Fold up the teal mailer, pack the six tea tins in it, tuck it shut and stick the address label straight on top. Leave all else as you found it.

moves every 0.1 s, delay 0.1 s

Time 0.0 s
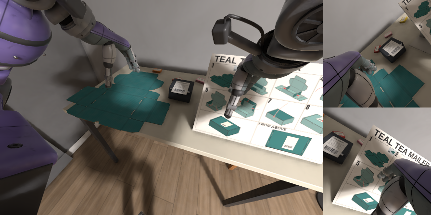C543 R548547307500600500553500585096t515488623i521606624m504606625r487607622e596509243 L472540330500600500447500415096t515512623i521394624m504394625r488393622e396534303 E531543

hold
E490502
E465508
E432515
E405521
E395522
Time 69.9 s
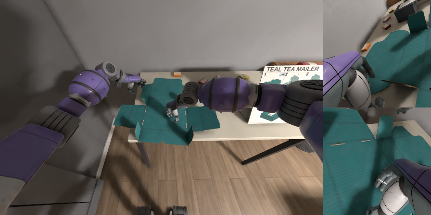C549 R516625337506597475451525584044t515517624i521577625m504576625r488577622e586547292 L466612380510599508423513437028t516483607i516424608m506457574r490460566e426568291 E500550

L500502501
Ri500506501m499513503
hold
Rm499514503
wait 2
L505514501499500497500
L510525501499500494500
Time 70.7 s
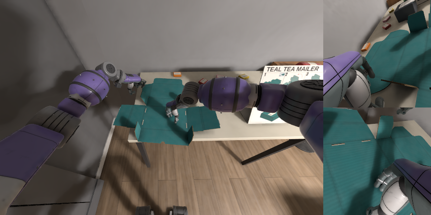C549 R516625336506597475451525584044t515517624i521577625m504576625r488577622e586547292 L466612380509599508423513437028t516483607i516424608m506457574r490460566e426568291 E500550

Ri501505501m500514503 L517519500499500491500
L522502499499500489500
L524492499499500488500
L524490499499500488500
Ri501505500 L525493499499500490500
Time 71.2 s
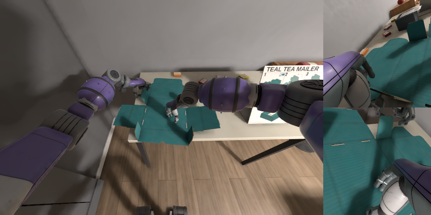C549 R516625337506597475451525584044t515517624i521577626m504576625r488577622e586547292 L476616379525597506426523437028t516483607i516424608m506457574r490460566e431571291 E500550

L526501498499500492500
L527508499
L526514499
L524519499
L521524499t500499499
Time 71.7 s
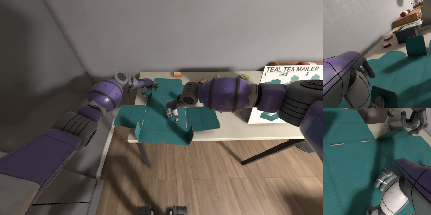C549 R516625337506597475451525584044t515517624i521577626m504576625r488577622e586547292 L489617377536593505429531437028t516483607i516424608m506457574r490460566e437574291 E500550

Ri500504500 L515528500
Rm499515502 L510529500
L505520500
Ri500503500 L501508500500500500500
L500494500
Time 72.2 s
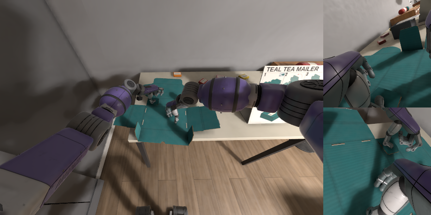C549 R516625337506597475451525584045t515517624i521578625m504577625r488577622e586547293 L496627377536593505429531437026t516481606i516424608m506457574r490460566e446575292 E500550

Rm500514503 L497475501t500502501
Ri501502500m500514503 L493454502501500501500t500502501e473495498
Ri500502501 L486446500500500504500
L471457496500499506500
L457477492499499508500
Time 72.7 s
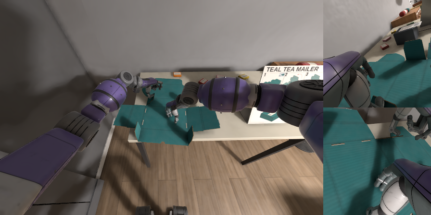C549 R516625337506597475451525584045t515517624i521577625m504576625r488577622e586547292 L493612377533594506428529437028t516483607i516424608m506457574r490460566e436573291 E500550

L448497491499499508500
Ri500501500m500514503 L445510491499499508500
L446520491500500507500
L447523491500500506500
L448523490500501506500
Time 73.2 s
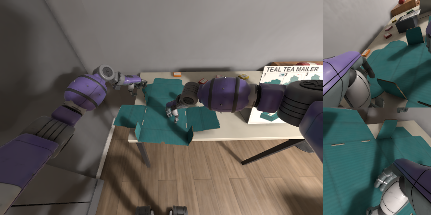C549 R516625337506597475451524584044t515517624i521577625m504577625r488577622e586547292 L467610373520598506426519435028t516483607i516424608m506457574r490460566e420572285 E500550

L447523489500501506500
L449523490501501505500
L452525491501502505500
Ri500501500 L469516495
L488506498
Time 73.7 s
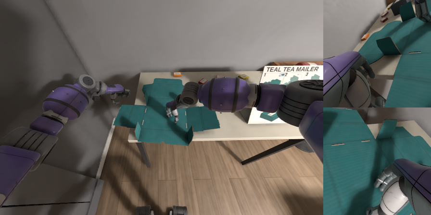C549 R516625337506597475451524584044t515517624i521577625m504576625r488577622e586547292 L440622367511599508423513437028t516483607i516424608m506457574r490460566e410574278 E500550

hold
L501501501
hold
Ri499500500
Rm501514504
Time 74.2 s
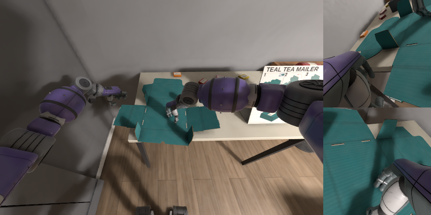C549 R516625337506597475451524584044t515517624i521577625m504576625r488577622e586547292 L438623367510599508423512437028t516483607i516424608m506457574r490460566e410574278 E500550

hold
hold
Ri501500500 L502514502
Rm500515503 L504527502
L505534501
L505530500
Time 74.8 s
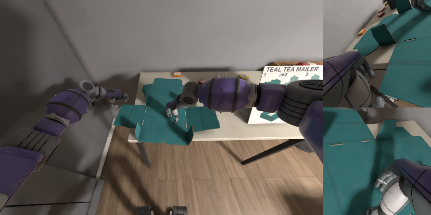C549 R516625337506597476451524584044t515517624i521577625m505576625r488577622e586547292 L439630367510599508423512437028t516483607i516424608m506457574r490460566e412575278 E500550

Rm499516503 L509520499
L513507499
L511493500
L505484500e490496497
L501480501
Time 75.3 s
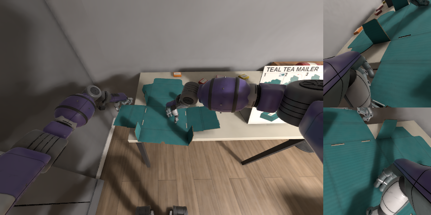C549 R516625337506597476451524584044t515517624i521577625m504576625r488577622e586547292 L443636366510599508423512437028t516483607i516424608m506457574r490460566e416578278 E500550

L502480501
L506479500
L508479500
L511479500500500497500t500499499
L514479500499500494500t501499499
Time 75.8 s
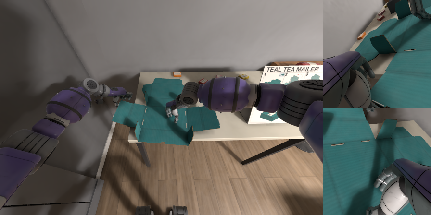C549 R516625337506597476451524584044t515517624i521577625m504576625r488577622e586547292 L446623366510599508423513437028t516483607i516424608m506457574r490460566e411575277 E500550

L516480499499500491500
Rm500517503 L519480499499500489500
L520482499499500488500
L521481499498500488500
L524483499499500489500
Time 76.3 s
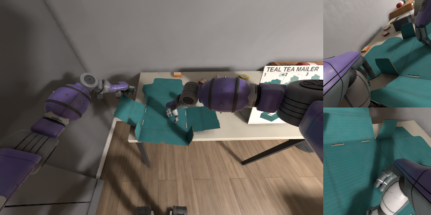C549 R516625337506597476451524584044t515517624i521577625m504576625r488577622e586547292 L455613365527596506426525437027t516482606i516424608m506457574r490460566e411575277 E500550

Rm500517502 L527486499499500492500
L528490499499500496500
L529492499
Ri500499500 L531494498
L531495498t502500500
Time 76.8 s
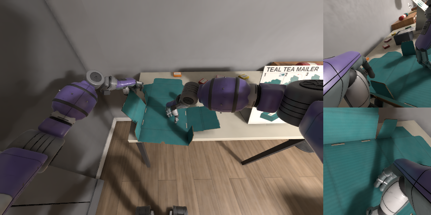C549 R516625337506597475451525584044t515517624i521577625m504577625r488577622e586547292 L469605364536593505429531437028t515483606i516424608m506456574r490460566e414577278 E500550

L532497498
L531499498t503500500m500501501
Rm500517503 L530501498t504499500m500501501e509502503
Ri499499500 L530502498t505499499
L528504499t507498499
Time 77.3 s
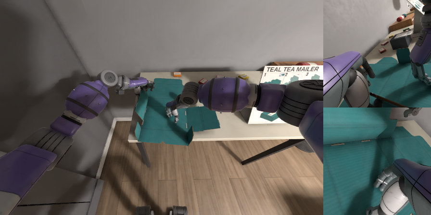C550 R516625337506597475451525584044t515517624i521576625m504576625r488577622e586547292 L484604362535593505428530437030t512485608i516424608m506455575r490460566e419578280 E500550

L524505499t508497498
L516502499t509496497m500502499
L509499500500499498500t510495497
L505498500t511495496m500503498
Rm501518504 Lt512494496
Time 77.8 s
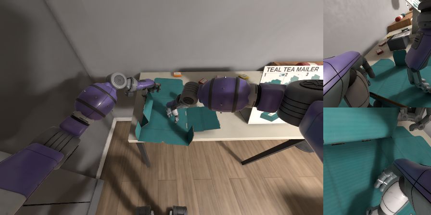C550 R516625337506597475451525584043t515517624i520575625m504576625r488577622e586547292 L492606362535594505428530437032t511485608i516424608m506455576r490460566e423579281 E500550

Ri501501501 Lt512494495
Lt512494495m499504498
Lt512494494m499504497
Ri501503500m501520503 L504497500t512494494
hold
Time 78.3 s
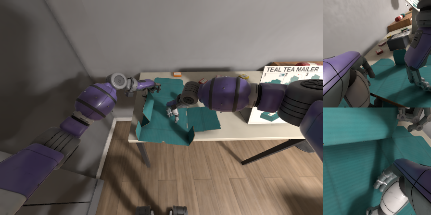C550 R516625337506597476452524584042t515517624i521573625m504575625r488577622e586547292 L491607362535594505428530438029t513483608i516424608m506455575r490460566e423579281 E500550

Ri501505500m501521503 Lt512495494m500504498
Ri500506501
Rm501522503
Ri500507501 Lt511496494
Rm501522503 Lt511496493
Ri501508501m501523503 L503489501499498495500m500505498
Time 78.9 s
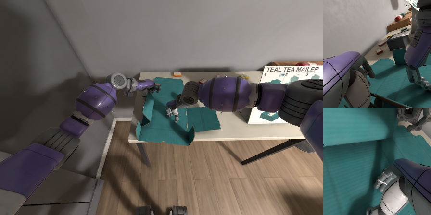C550 R516625337506597476452524584042t515517624i521573625m504575625r488577622e586547292 L491607362535594505428530438028t514482607i516424608m506456575r490460566e423579281 E500550

L501481501499499491500
Ri501509501 L499474501499499488500
Ri501511501m500524503 L497471502498498488500
L497468502498498491500t511496493
Ri501515502m499526503 L497467502
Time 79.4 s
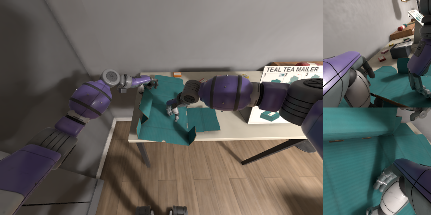C549 R516623338505597477452523584039t515517624i521570624m505573624r488577622e587546292 L489599362545589503431537438028t514482607i516424608m506456575r490460566e421579281 E500550

Ri501517503m499528504 L496467502500498499500t512496493m500505498
Ri501520504m499529504 L494467503500498504500
Ri501523504m499530504 L491470503500498508500t512496493
Ri501526504m499531504 L489475503501498510500
Ri501528503m499532503 L491480504501498507500m500504497
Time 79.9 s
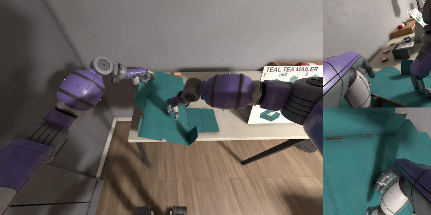C549 R516621339504597478451521585036t515517624i521565623m504571624r488577622e587545292 L483589362537593504428532438028t515483609i516424608m506457576r490460566e417574283 E500550

Ri501529503m499531503
Ri500495499m500506501 Lt497504501m500498500
Ri500487500m500504502 L499502501499499500500t494507503m500496501
Ri500484499m500502502 Lt493506503
Rm500500502 Lt493503502m500498501
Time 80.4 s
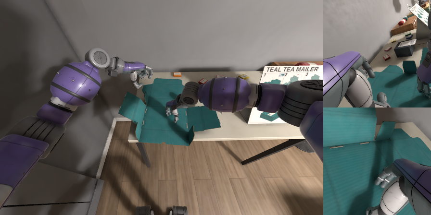C549 R516625337505597477451523584052t515517624i521582626m504586626r488577622e586547292 L482584363533594505428529437025t522480605i516424608m506458573r490460566e416570285 E500550

Ri500497499m500499502
Rm500498502 Lt497501500
Rm500496502
Rm500495502 Lt501504504i500493503m500499505r500500501
Rm500494502 Lt502517512i500476506m499488524r499498515
Rm500493502 Lt501533512i502458503m497454540r497475542
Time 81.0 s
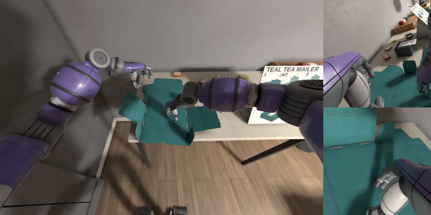C550 R515625338506597477451523584048t515517624i521576625m504584626r488577622e586547292 L482584363533594505428529437029t516483607i516423608m506457575r490460566e416570285 E500550

Rm500494501 Lt499545500i504458497m498423530r497439546
Rm500495501 Lt495538489i505473494m499424510r498412522
Lt497522488i504486495
Lt499508492i502494497
Lt501502497r501490494
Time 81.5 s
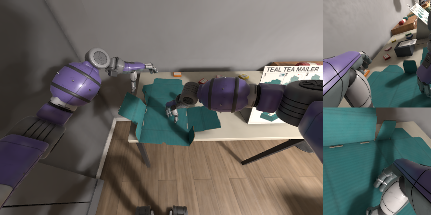C550 R516625337506597476451524584043t515517624i521576625m504573625r488577622e586547292 L482584363533594505428529437096t514534609i520374608m504374611r487379611e416570285 E500550

R503504496t500502500i499498500m500496501r500497500 Lm500499499
R504489496t500508500i500492500m500491500r500491500
R508473497498499500500t500512500i500489500m500489500r500488500
R522466501501496506500t500512500i500489500m500493499r500488500e528481486
R540474501504494511500t500502499i500499500m500498499r500494500e544486471
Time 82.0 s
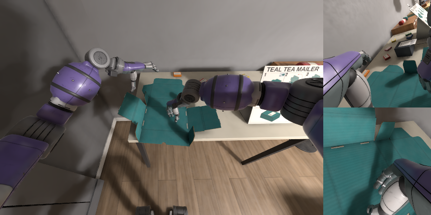C550 R517622336507596474451526583033t515521624i521572625m504568626r488571622e588544291 L482584363533594505428529437096t515536606i521370607m504369608r488369605e416570284 E500550

R555483501505492515500t501511497i499494499m500495499r500497500
R560490501506491517500t500503500i500497500m500499500r500499500 L503502497499500502500t500498503i500503503m500503503r500503502
R563493501507491517500t501507498i500495499m500499499 L514510484494501511500t500497503i500502502m500502501
R563493500507492516500t501515495i500491497m500496498 L526518470489503520500t500499501m500502502
R563493500508492515500t500497501i500501501m500501501 L533522463487504525500t500496502i500502501m500502501
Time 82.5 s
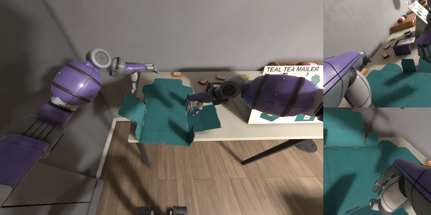C550 R543611336485598484436503576013t516534623i521562625m504561625r488562622e610542271 L483586360528596502426523437096t515534608i521372609m504371610r488371606e416569285 E500550

R561494499508492513500t500504499i500498500m500498500 L533523462486503526500t500492505i500505503m500504502
R561498499508491512500t499490504i500505502m500503502 L533523461486503526500t500499500i500501500m500501500
R559503499509491511500t499495502i500501501e503509489 L532524461486503526500t500497502i500502502m500501501
R556515499511490512500 L533525460485504527500t500505497i500498499m500498499
R546527499511490511500 L532525463486503525500m500499500e547489516
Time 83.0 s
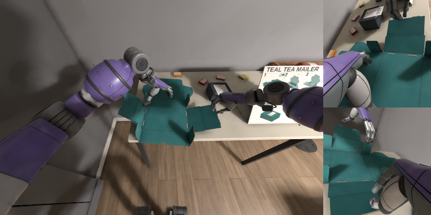C550 R574609336465593495428476565012t515534624i521561625m504561625r488562622e617547256 L498598339482596478424472442096t515530611i521375610m504374611r488372607e431566294 E500550

R524537499508493509500e480539513 L524531472490503519500i500498499e535492511
R503536500503497506500e479537511 L513536484494502511500t500501499e522502502
R494525498 L505535493497501505500e512510496
L502531497
L500525499
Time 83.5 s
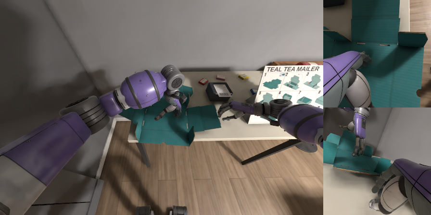C550 R585622335452588501427459554014t515532624i521561626m504562626r488562622e610561261 L507612326454582466434443451096t515534609i521373610m504373611r488372607e448564297 E500550

L500519500
L499512500
R500501501 Lm500496499
Lm500494499
Li500498499m500493499
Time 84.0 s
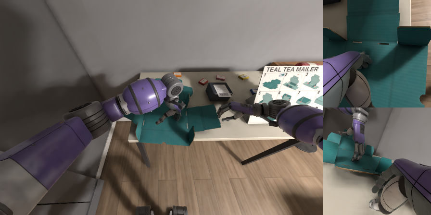C549 R585624336453588501426460554014t515532624i521561626m504562626r488562622e610562262 L508620327456584468433445450096t515533609i521375610m504377612r488372607e448568296 E500550

Lm500492498
Li500497498m500491498
Li500496498m500490497
R501501503 Lm500489497
Lm500488497
Li500496497m500487496
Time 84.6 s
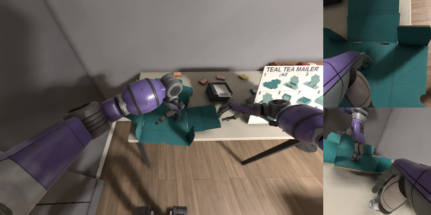C549 R585624336453588501426460554014t515532624i521561626m504562626r488562622e609562262 L508620326456584468432446450096t515533609i521375611m504377612r488372607e447568296 E500550

Li500496497m500487496
Li500496497m500486495
R495500501 Li500499500m499485495
R486500501e502504494 Li500502501m499484494
R480494501 Li500502502m499483494
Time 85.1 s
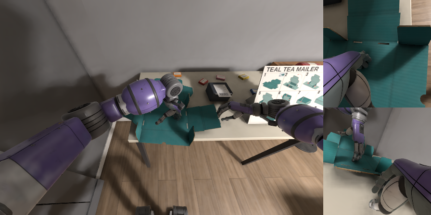C549 R584624336453588501426460554014t515532624i521561626m504562626r488562622e609562262 L508620327456584468433446450096t515533609i521371608m505377612r488372607e447568296 E500550

R480483502 Li500503502
R480475502m500501500 Lm499482493
R478474502 Li500502501m499481492
R474475503500499499500 Lm499480492
R472478503500499496500
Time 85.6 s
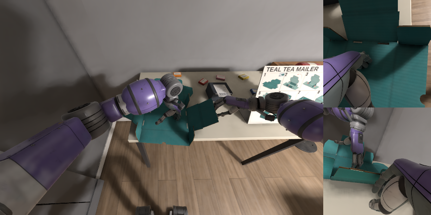C549 R573613337453588501426460554014t515532624i521561626m504561625r488562622e613559257 L508620326456584468433446450096t515533609i521373610m505376612r488372607e447568296 E500550

R470480504499500494500
R468482504499500493500 Lm498480491
R466486504499500492500m501500500 Li500499500
R465490504499500490500e498488512
R466494504499500490500e495489516 Lm498480490
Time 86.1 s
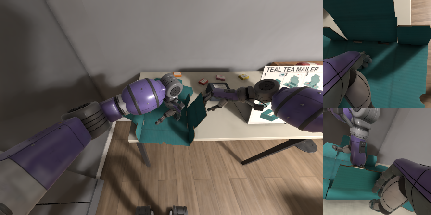C549 R558604338462593500422468554014t515532624i521561626m504561625r488562622e615553259 L508619326456584468433446450096t515533609i521374610m505376612r488372607e447568296 E500550

R467496504499500490500 Lm498479490
R471499504499500491500
R474501504500500492500 Lm497479490
R481502503500500494500m499501500 Lm497479489
Rm499500500
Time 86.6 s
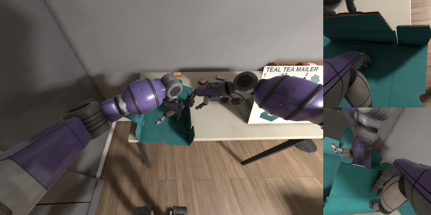C549 R542603340480598499418484555014t515532624i521561626m505561625r488562622e612550267 L508620326456584468433446450096t515533609i521373610m504376612r488372607e447568296 E500550

R498501502500500499500 Lm497478489
Lm497478489
hold
R506494501500500501500i500501500 Lm498478488
R517480500500500502500
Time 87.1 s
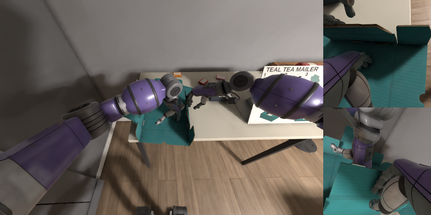C549 R540603340482598499418485555014t515532624i521560626m504561625r488562622e610550269 L508620326456584468433446450096t515533609i521373610m504375611r488372607e447568296 E500550

R521465499t500495500i500507500m500505500r500505500
R516457499499500500500t500489500i500514499m500511500r500509500
R510467488497500501500t500485500i500520499m500514500r500515500 Li500501500m497477488
R507493468495500504500t500482500i500520499m500518500e516488475
R505514453493501506500t500484500i500514500m500516500r500515500 L500509500
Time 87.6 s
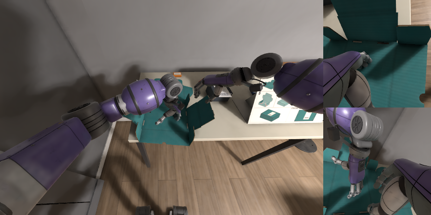C549 R547586335479598497418484555039t515521625i521577625m504573625r488573622e615543264 L508620326456584468432446450096t515533609i521373610m504375611r488372607e447568296 E500550

R503524447493502507500i500507501r500511500 Lm497477487
R502526446493503506500i500502501
R503526446494505504500
R503524446495507501500
R503525445496508499500
